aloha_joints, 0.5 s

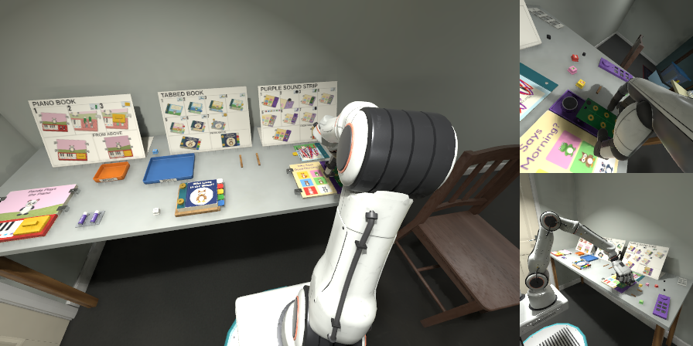R joints 22 14 110 -60 58 82, 543 -311 35, 4 2 -100, -1 -100 -2, 30, tips 23 31 157, 23 102 158, 9 64 89, -15 61 79, -31 59 72. Torso joints 370. Base. Camera 21 140 639, 70 -13 -70, -19 -98 0
[0.382, 0.246, 1.914, -1.056, 1.005, 1.436, 0.22, 0.023, 0.031, 0.157, 0.023, 0.102, 0.158, 0.009, 0.064, 0.089, -0.015, 0.061, 0.079, -0.031, 0.059, 0.072, 0.370, 0.000, 0.000, 0.000]

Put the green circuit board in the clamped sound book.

[0.382, 0.256, 1.926, -1.065, 0.984, 1.463, 0.11, 0.024, 0.042, 0.153, 0.024, 0.093, 0.154, 0.009, 0.064, 0.089, -0.015, 0.062, 0.079, -0.030, 0.059, 0.073, 0.370, 0.000, 0.000, 0.000]
